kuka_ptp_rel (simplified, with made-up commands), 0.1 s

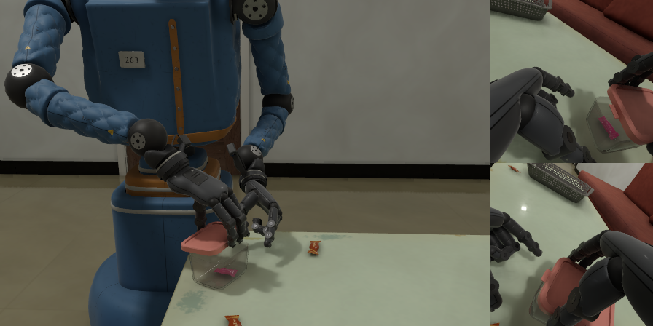R joints 70 -3 -92 67 53 -32 18, 504 198 91, -10 19 -98, 49 87 12, 79, tips 17 -3 125, 28 93 127, 6 93 125, -17 93 121. L joints -17 12 -12 112 -47 -33 132, 437 245 48, 68 -42 -60, -46 -88 9, 63, tips 17 8 124, 28 -100 125, 6 -44 75, -13 -40 66. Torso joints 155. Camera 1277 289 436, -96 -6 -27, -6 100 -1

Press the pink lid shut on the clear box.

R: PTP_REL {A1 -0.43, A2 -0.33, A3 -0.14, A4 -0.74, A5 -0.07, A6 0.46, A7 -0.30}
R: GRIP(64.2)
R: SET_ring({ring_x 0.0, ring_y -0.9, ring_z -0.1})
L: GRIP(62.6)
